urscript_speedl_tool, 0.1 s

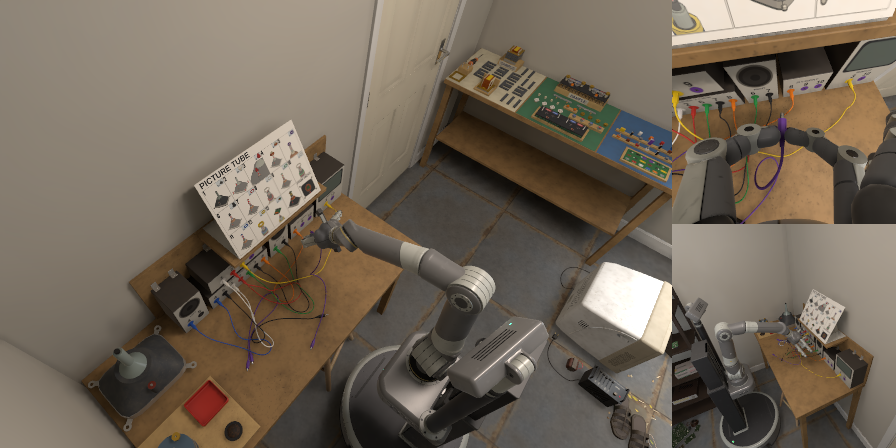R 5 1228 843, -41 75 51, 80 2 60, 4, tips 0 -17 158, 30 126 155, 0 11 160, -30 126 156. Camera 1460, 6 81 59, 100 -7 0

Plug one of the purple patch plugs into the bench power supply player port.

speedl(in_tool([-0.013, 0.020, 0.044, 0.05, -0.03, -0.06]), a=5)
rq_move(255)
set_thumb([0.000, 0.000, 0.000])
set_index([0.000, 0.000, 0.000])
set_middle([0.000, 0.000, 0.000])
set_ring([0.000, 0.000, 0.000])
